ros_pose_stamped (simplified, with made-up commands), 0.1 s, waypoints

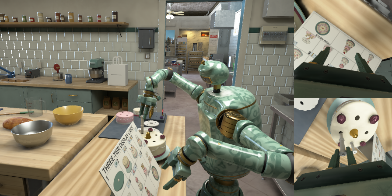R 506 -39 220, 24 29 -93, -76 65 1, 22. L 401 401 134, 51 -28 -81, -3 94 -34, 80. Base. Camera 473 1105 637, 1 -97 -26, -100 -1 1
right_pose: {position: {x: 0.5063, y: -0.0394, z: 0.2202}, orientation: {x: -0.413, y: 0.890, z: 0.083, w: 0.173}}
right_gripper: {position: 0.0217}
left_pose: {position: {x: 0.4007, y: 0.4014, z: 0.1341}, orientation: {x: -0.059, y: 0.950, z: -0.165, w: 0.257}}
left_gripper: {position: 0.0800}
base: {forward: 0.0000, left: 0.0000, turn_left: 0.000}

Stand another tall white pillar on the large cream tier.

right_pose: {position: {x: 0.5065, y: -0.0396, z: 0.2082}, orientation: {x: -0.414, y: 0.891, z: 0.078, w: 0.169}}
right_gripper: {position: 0.0000}
left_pose: {position: {x: 0.4006, y: 0.4016, z: 0.1341}, orientation: {x: -0.064, y: 0.950, z: -0.164, w: 0.258}}
base: {forward: 0.0001, left: 0.0004, turn_left: 0.000}
